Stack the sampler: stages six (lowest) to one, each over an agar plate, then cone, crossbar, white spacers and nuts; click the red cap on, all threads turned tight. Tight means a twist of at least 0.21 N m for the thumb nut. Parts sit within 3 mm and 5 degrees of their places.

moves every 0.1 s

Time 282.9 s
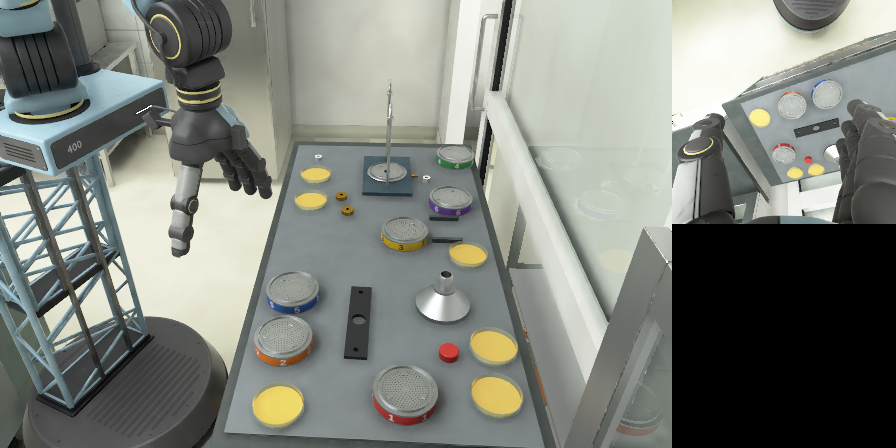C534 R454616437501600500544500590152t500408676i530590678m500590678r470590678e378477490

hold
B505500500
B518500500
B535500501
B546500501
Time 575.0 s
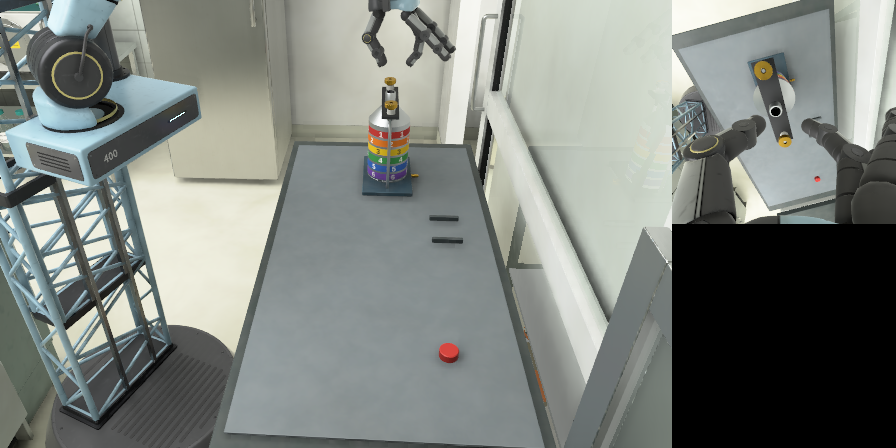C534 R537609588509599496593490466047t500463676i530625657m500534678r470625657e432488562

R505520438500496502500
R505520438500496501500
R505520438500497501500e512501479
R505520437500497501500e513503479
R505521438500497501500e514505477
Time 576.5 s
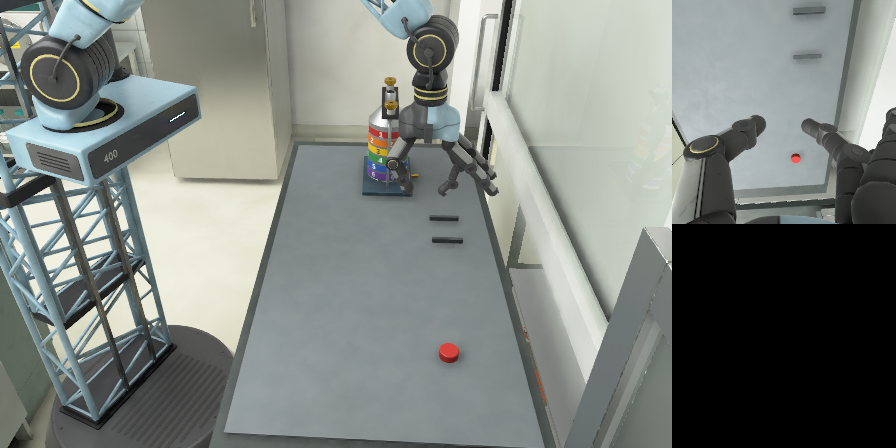C534 R545641492504600499599496484047t500463676i530625657m500534678r470625657e456500519

R505520439500497501500e516520464
R504521439500497500500e515522464
R505521438500497500500e513524464
R505521438500496500500e513526463
R505520438500496501500
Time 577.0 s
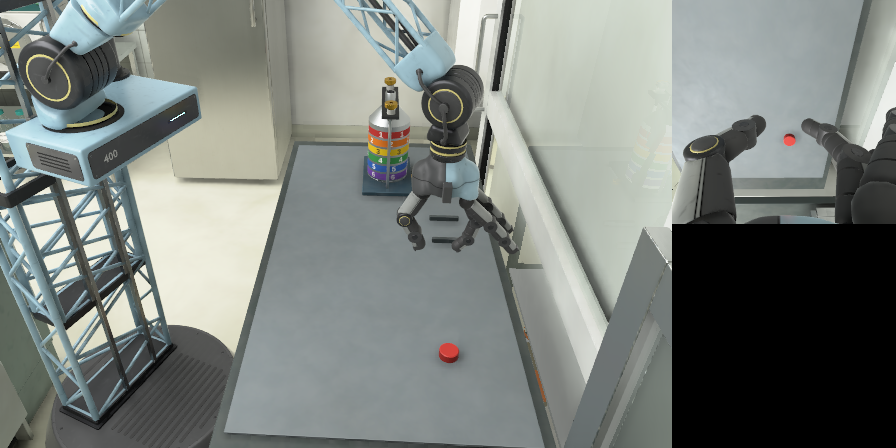C534 R547651463502600499599498489047t500463676i530625657m500534678r470625657e464512499

R505520439500497501500
R505523440500497500500
R504532448500497500500
R503540458500497500500
R502540476499497500500
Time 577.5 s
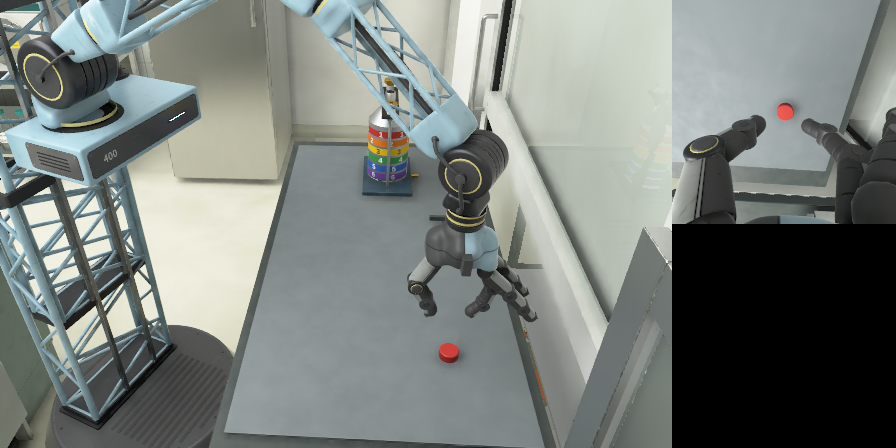C534 R550666431500600500600500496047t500463676i530625657m500534678r470625657e470530480

R501533490499498500500
R500518500
R500506501
hold
hold
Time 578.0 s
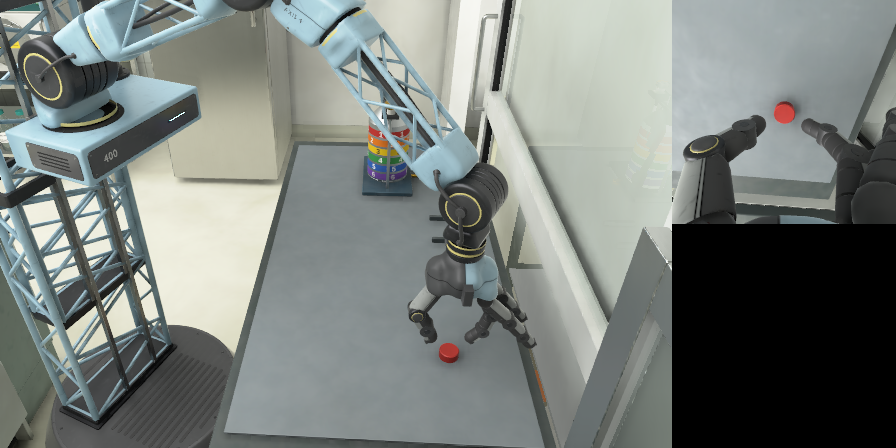C534 R550675429500600500600500498047t500463676i530625657m500534678r470625657e472537478

hold
hold
R501500500
R501501501
hold
hold
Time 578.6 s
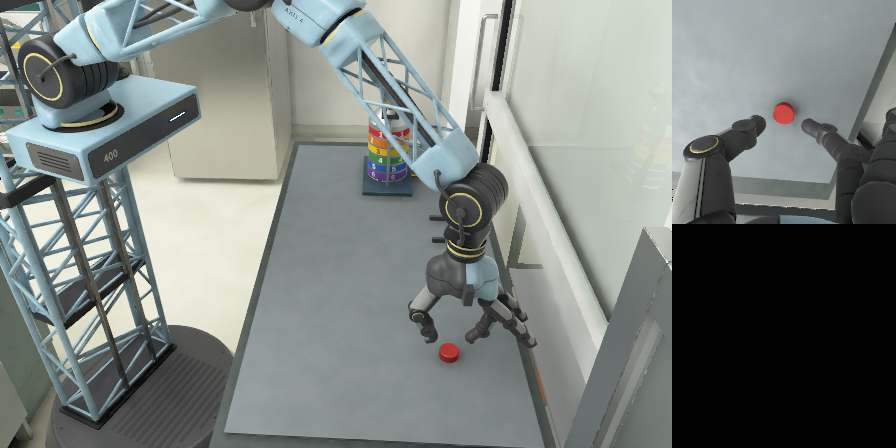C534 R550676429500600499600500498047t500464676i530625657m500534678r470625657e472537478

hold
R499511499
R499521499
R499524499
R500516500
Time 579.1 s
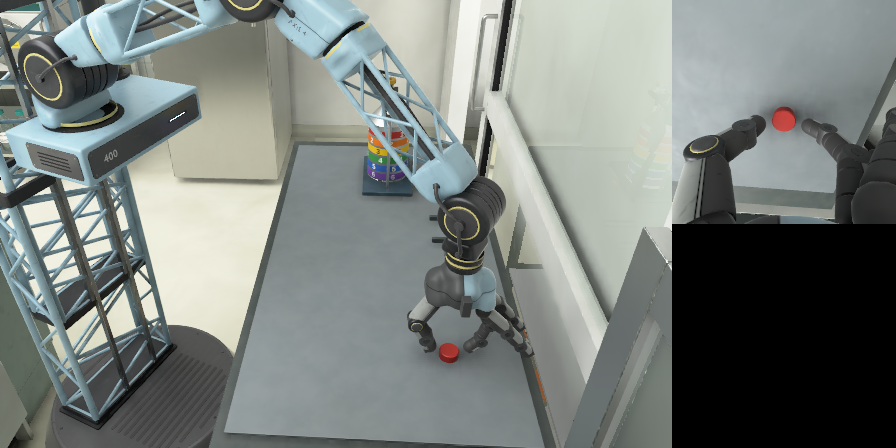C534 R550682428500600499600500498047t500464676i530625657m500534678r470625657e474541477

R499508501
hold
hold
Rt500502500m500499501
Rt500505500m500496500
Rt500509500m500492500
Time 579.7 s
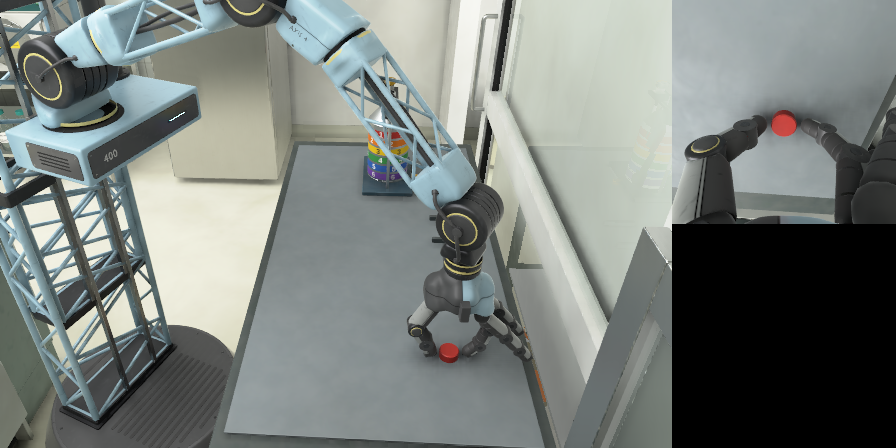C534 R550684429500600499600500498043t500466676i530625657m500532678r470625657e474542477

Rt500511500m500489500
Rt500501500m500498500
Rt500505499i500497503m500492498r500497502
Rt500508497i500493506m500486495r500493506
Rt500512496i500493506m500482494r500493506
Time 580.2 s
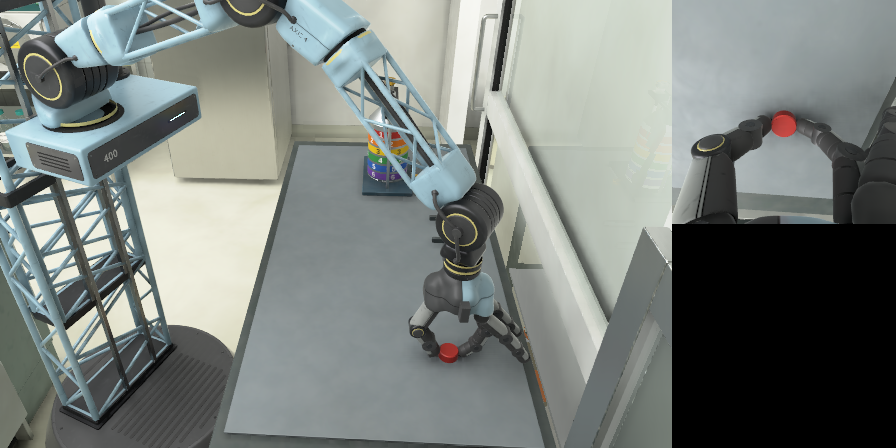C534 R550684429500600499600500498030t500472676i530621660m500525677r470620660e474542477

R500499500i500492506r500492506
R500492500t500511497i500492506r500492506
R500483503i500492506r500492506
R499476518i500492505m500484495r500492505
R497473535i500492505r500492505
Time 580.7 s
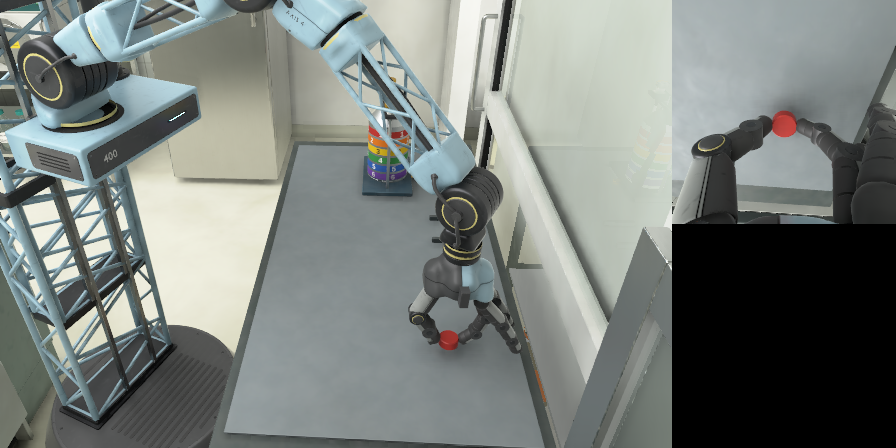C534 R549677433500600500600500498029t500473675i530609669m500525677r470608669e473537479

R495472548i500492505r500492505
R494472553i500492505r500492505
R494473555500499501500i500492504r500492504e492467538
R495473555e491469538
R494474556e490471536
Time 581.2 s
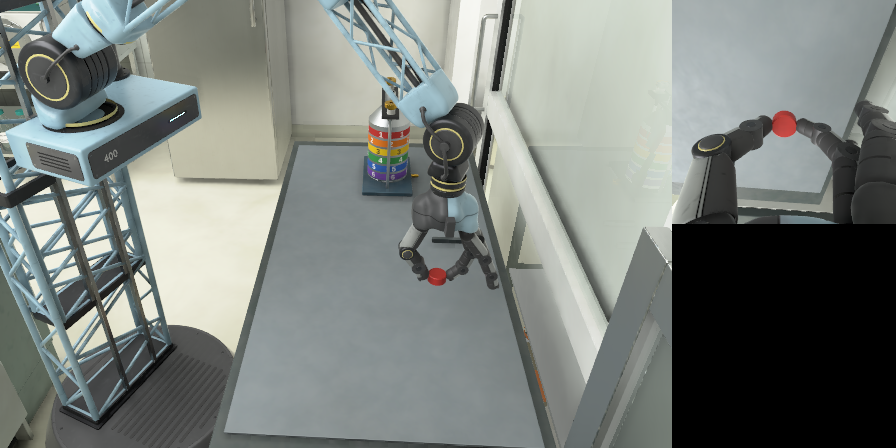C534 R547663461500600499600500499029t500473675i530598675m500525677r470597675e469520496

R494473555i500496501r500497501e488472534
R494473555e486474533
R495473555e485476532
R495474555e485477532
R495473555
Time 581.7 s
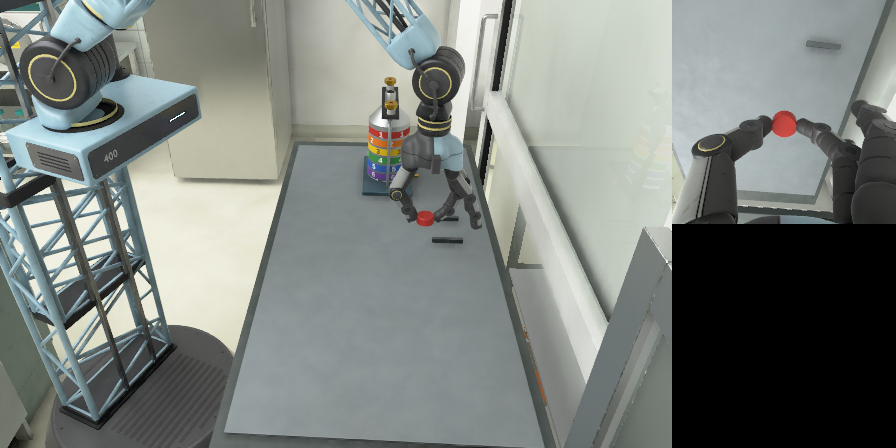C534 R544650490500600499600500499029t500473675i530594676m500525677r470595676e461506514

R494474555
R494474555
R494473555500499500500
R495473555
R494474555
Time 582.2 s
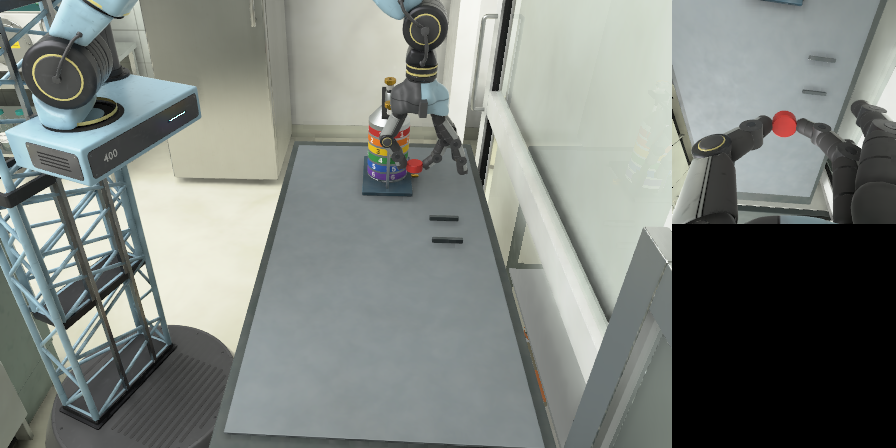C534 R541636519500600499600500500029t500473675i530594676m500525677r470595676e452496529

R495474555
R495473555
R494473556
R494473556
R495474555
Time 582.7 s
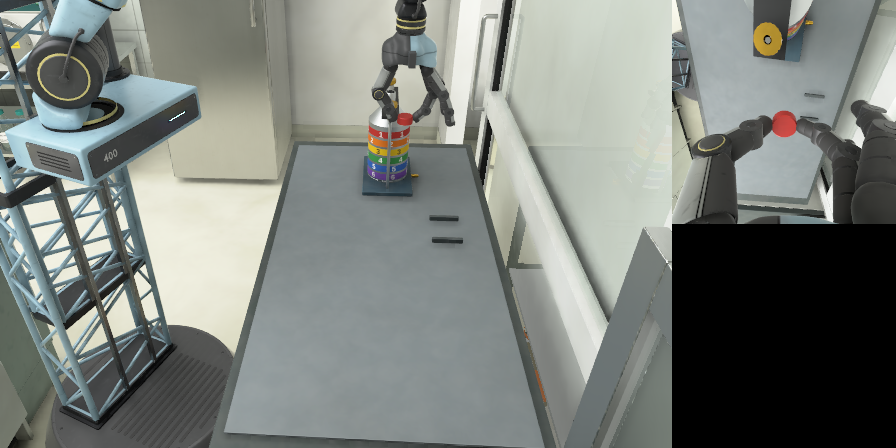C534 R538622548500600499600500499029t500473675i530594676m500525677r470595676e443489541

R495474555
R494474555
R494474555
R495474555e488498521
R495479554
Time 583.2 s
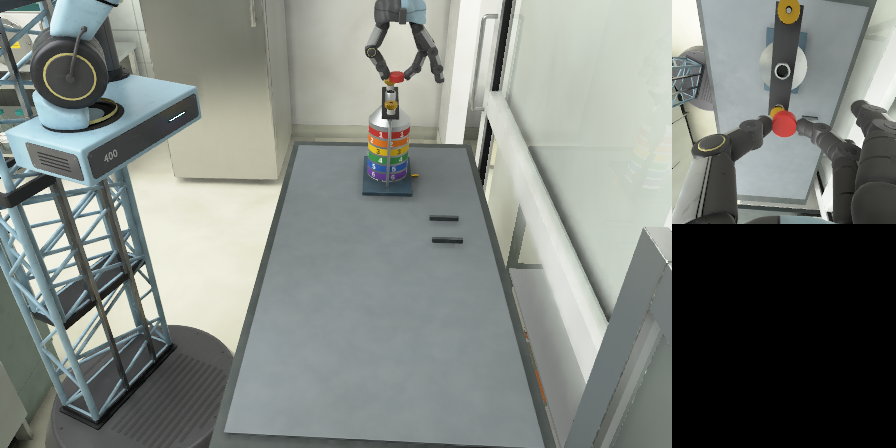C534 R535609576500600499600500500029t500473675i530594676m500525677r470595676e436487551

R495487551500499500500
R496503535
R498516517
R500514504
R500506500
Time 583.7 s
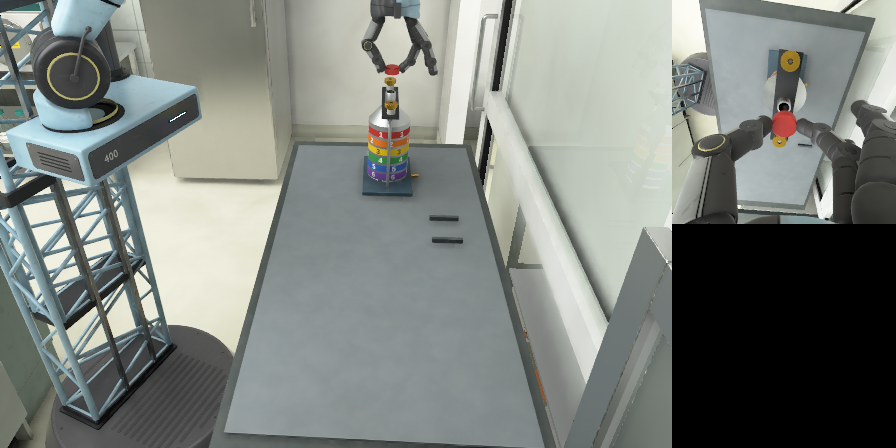C534 R534611589500600499600500500029t500473675i530594676m500525677r470595676e436489558

hold
hold
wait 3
R499500499
hold
R500500499
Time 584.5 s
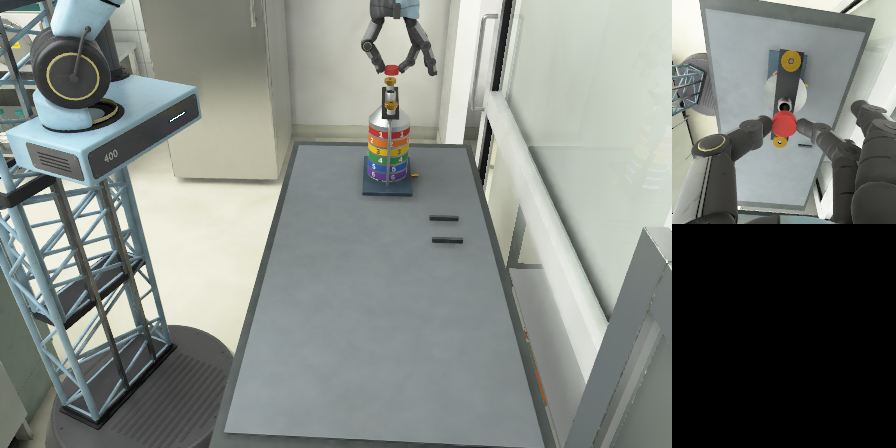C534 R534611589500600499600500500029t500473675i530594676m500525677r470595676e436489558

hold
hold
R500511500
R499522501
R499528501
R500524501
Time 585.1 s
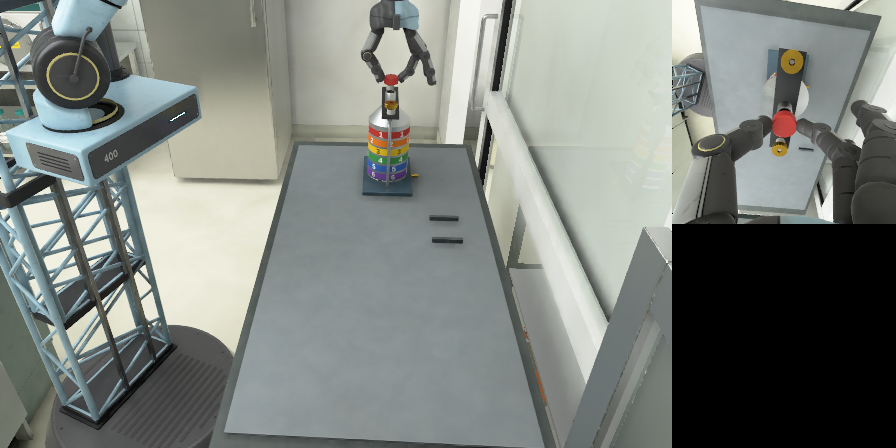C534 R534619589500600499600500500029t500473675i530594676m500526677r470595676e439491559

R500518499
R500512499
R500509500
R499508500
hold
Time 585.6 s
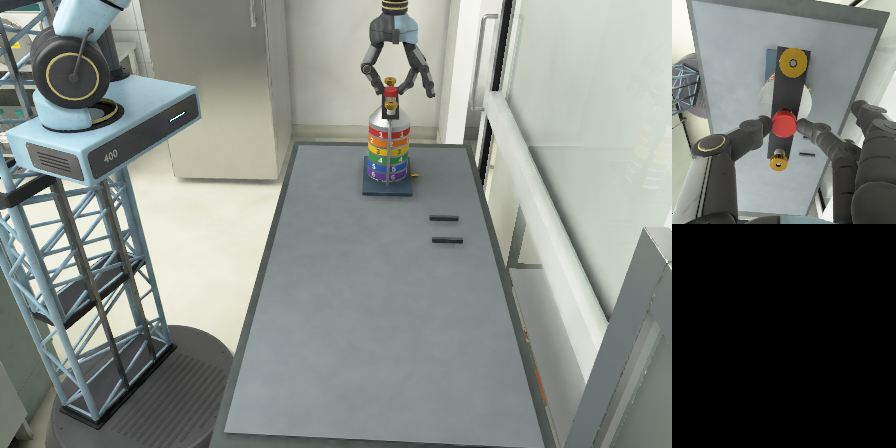C534 R534625589500600499600500500029t500473675i530594676m500526677r470595676e442494560

hold
hold
hold
Rt500518493i500503499m500473490r500503499
R500500500t500526489m500461482
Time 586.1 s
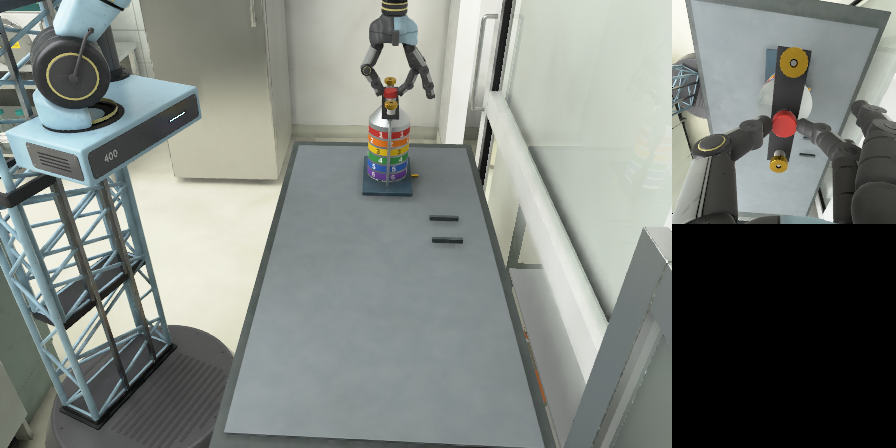C534 R534626589500600499600500500029t500473675i530595676m500525677r470595676e442494560

R500502500t500527488i500502500m500460481r500501500
R500504500i500499500r500498501
R500506500i500498501
R500508500t500526489
R500509500
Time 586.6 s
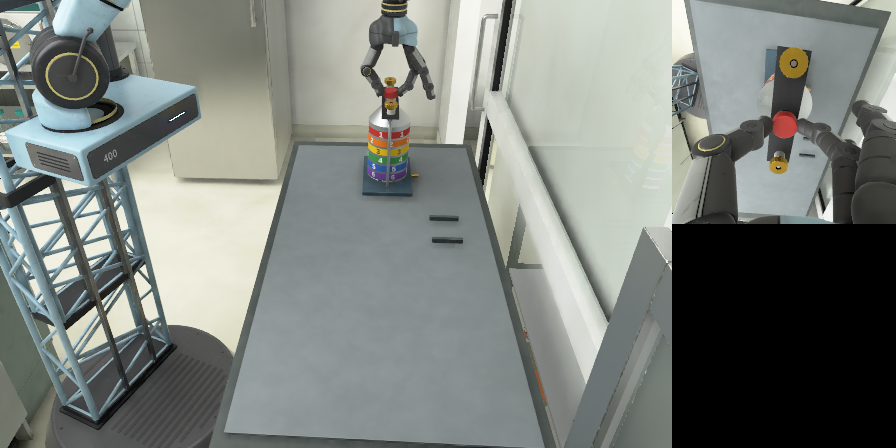C534 R534626589500600499600500500027t500475674i530595676m500525677r470596676e442494560

hold
hold
R500505499
R500502499
R500499500
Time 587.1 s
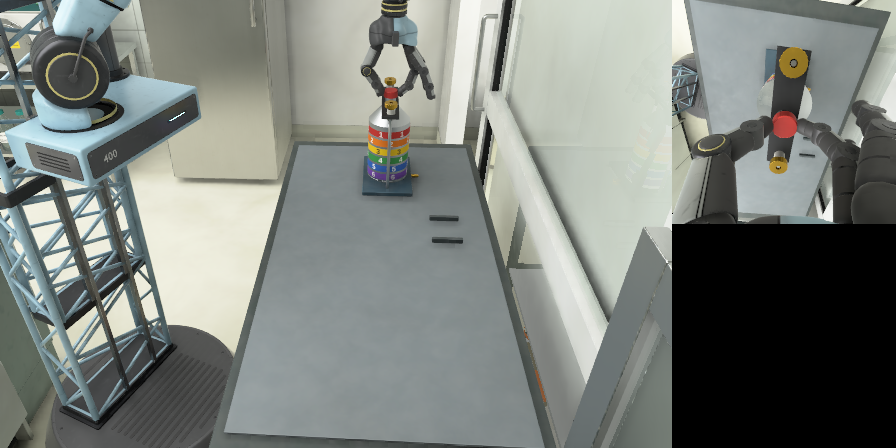C534 R534626589500600499600500500027t500475674i530595676m500525677r470596676e442494560

R500497500
R500497500
hold
hold
hold
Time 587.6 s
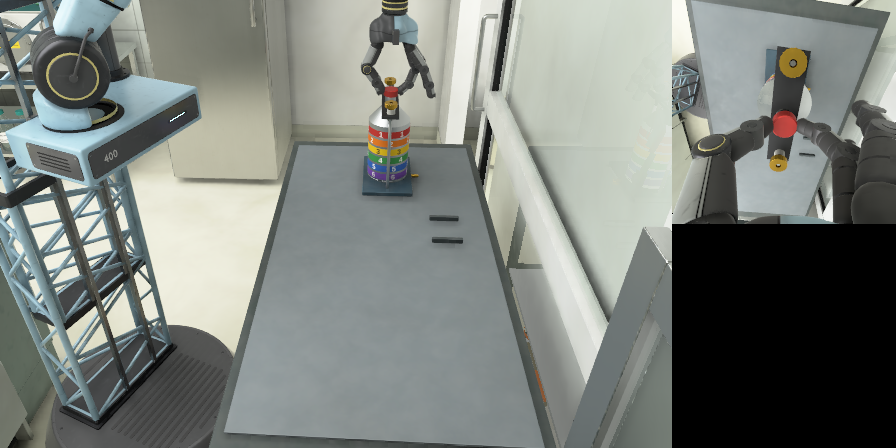C534 R534625589500600499600500500027t500475674i530595676m500525677r470596676e442494560

R499497500
R499495500
R500498499
R500505499
R500509500
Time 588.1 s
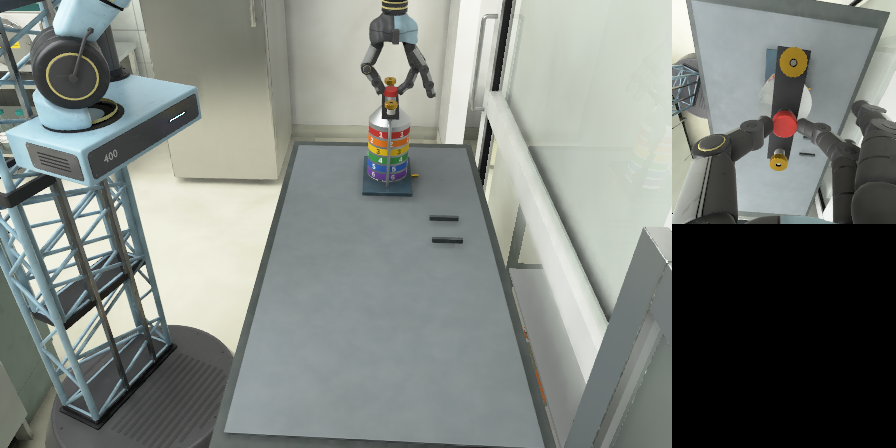C534 R534626589500600499600500500027t500475674i530595676m500525677r470596676e442493560

R500510500
R500510500
R500512500
R500512500
hold
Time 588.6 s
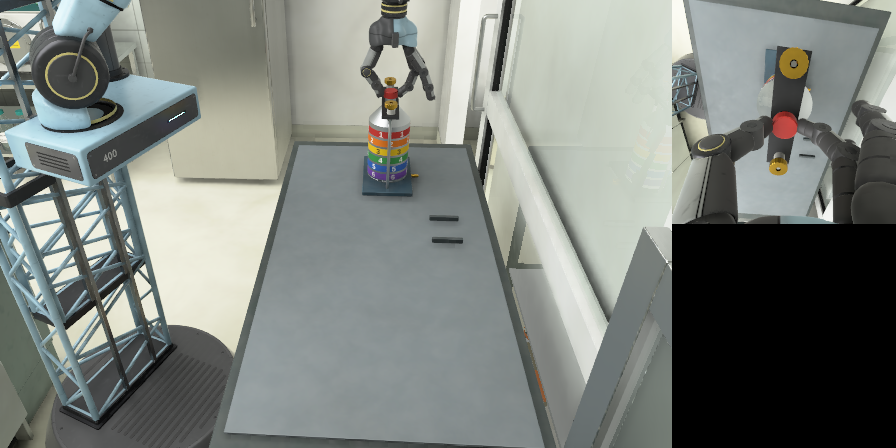C534 R534627589501600499600499500027t500475674i530595676m500525677r470596676e443494560

hold
R500507499
R500503499
R500499500
R500497500
R500497500
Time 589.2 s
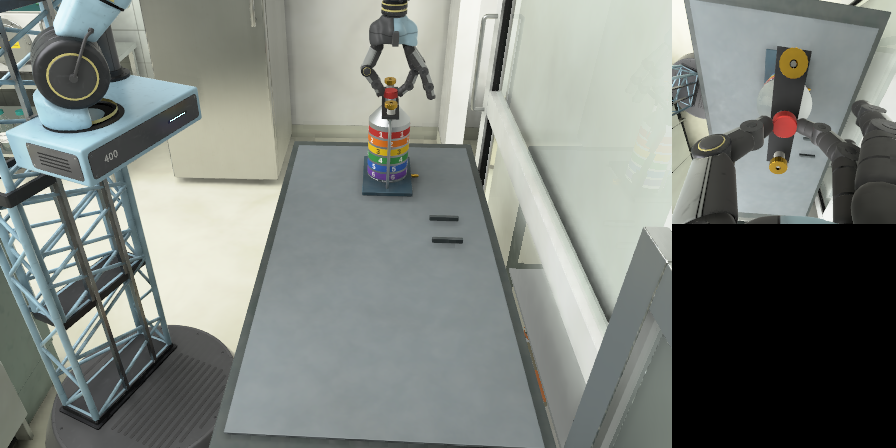C534 R534626589500600499600500500027t500475674i530595676m500525677r470596676e442494560

R499497499
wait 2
Rt500520493m500469487r500499500
Rt500507498m500489497
R500497500t500499500m500500501r500501500
Rm500501500r500501500
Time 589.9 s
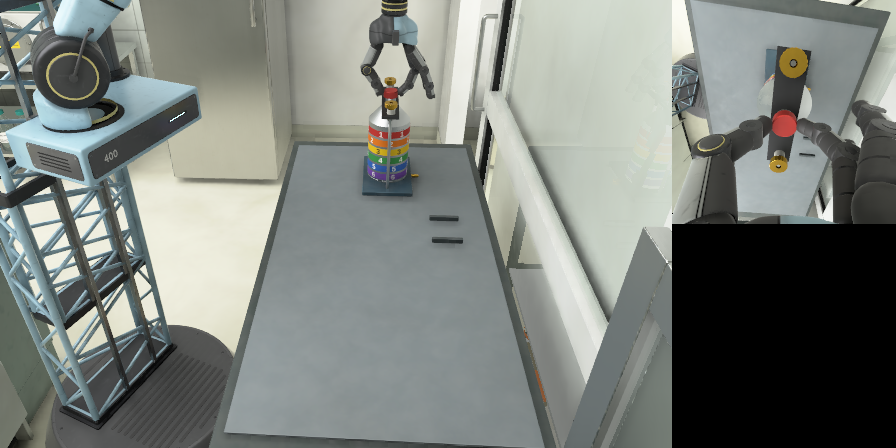C534 R534626589500600499600500500031t500472675i530595676m500527678r470596676e442494560

Rt500500499
Rt500500499m500500499
Rt500498499m500502499
Rt500492500i500510495m500506499r500509495
Rt500488501i500517491m500511500r500517490
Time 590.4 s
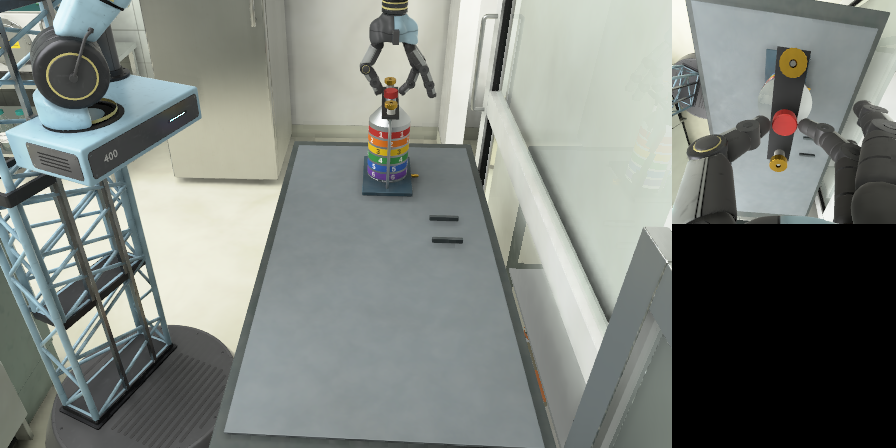C534 R534625589500600499600500500039t500468675i530600674m500531677r470600674e442494559

Rt500488501i500517490m500511501r500520487
Rt500491501i500516489r500516489
Ri500514490r500512491
Ri500511492r500508494
Ri500506495r500506495
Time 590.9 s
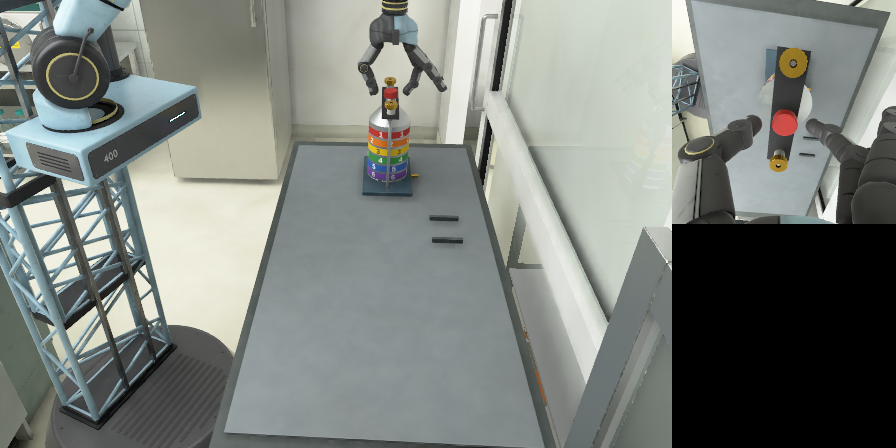C534 R534625589500600499600500500059t500458676i530624658m500540678r470622659e442494560

Ri500502498
Ri500502498
R499497499
R499487499
R498474499
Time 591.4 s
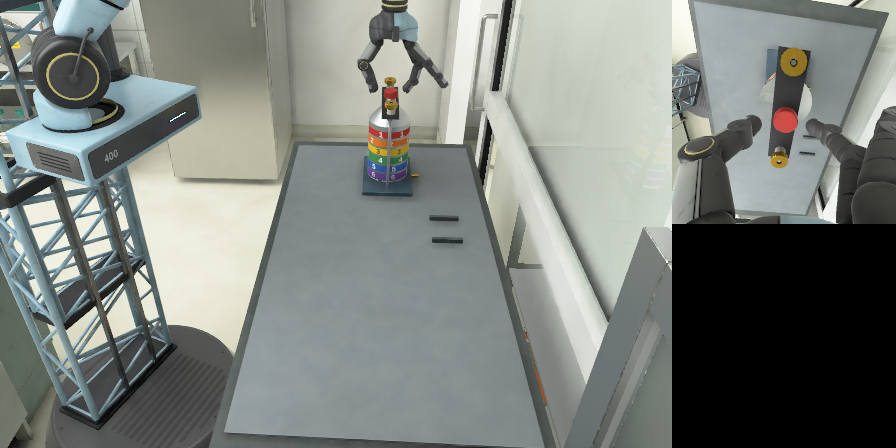C534 R533622589500600499600500500059t500458676i530623659m500540678r470624657e441493559

R490459496
R479452492
R465457486
R456468483
R460481485
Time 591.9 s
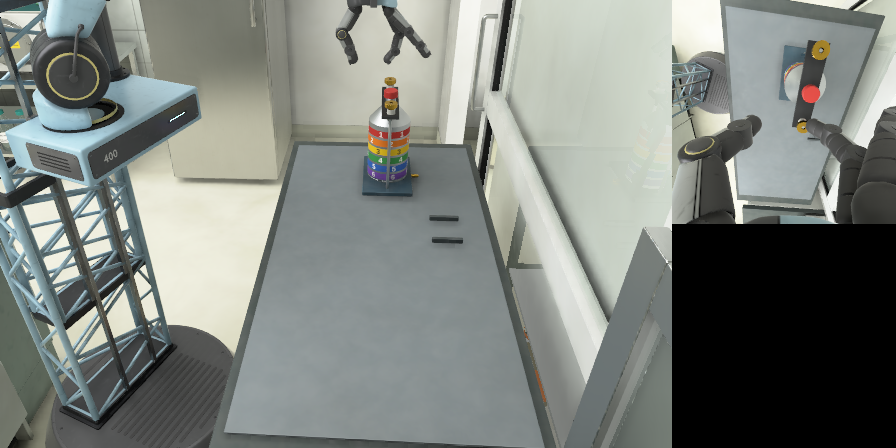C534 R518603583501600499600499500059t500458676i530623659m500540678r470624657e424480551

R470488489500500501500
R485495494
hold
hold
R500501500
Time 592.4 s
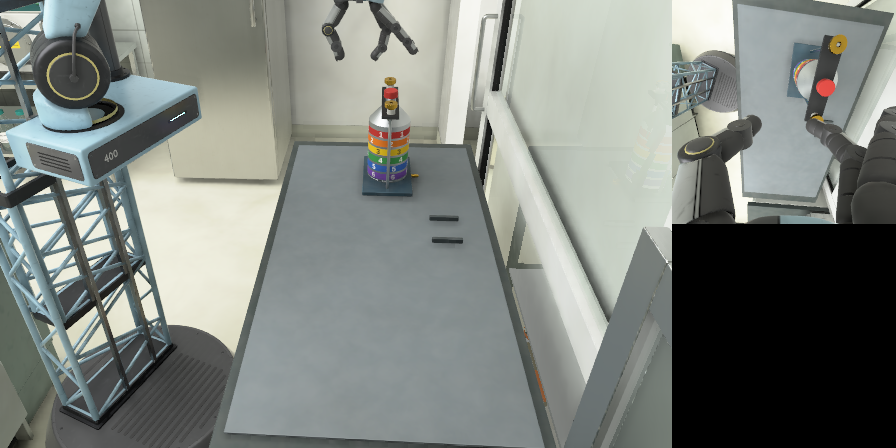C534 R513601581500600499600500500059t500458676i530623659m500540678r470625657e417476548

hold
hold
hold
hold
hold
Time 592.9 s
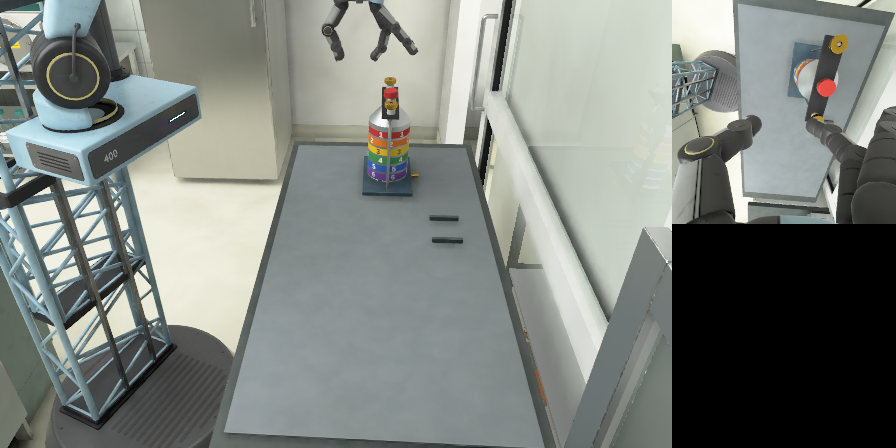C534 R512601581500600499600500500059t500458676i530623659m500540678r470624657e417476548

hold
hold
hold
hold
hold
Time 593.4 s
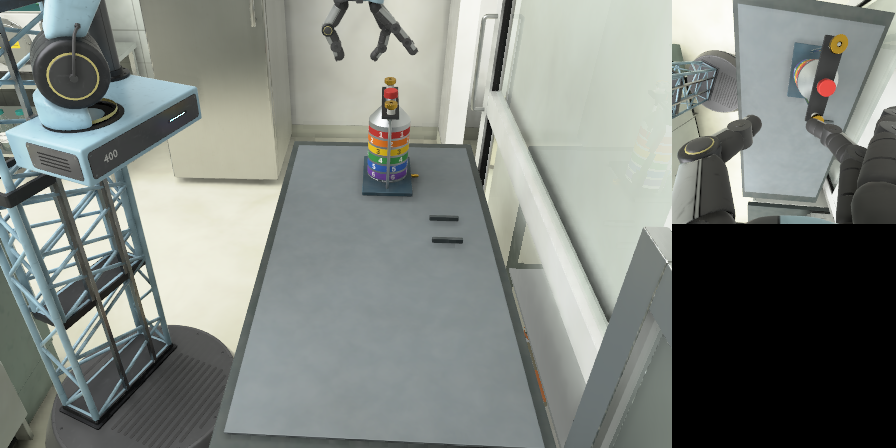C534 R512601581500600499600500500059t500458676i530623659m500540678r470624657e417476548

done
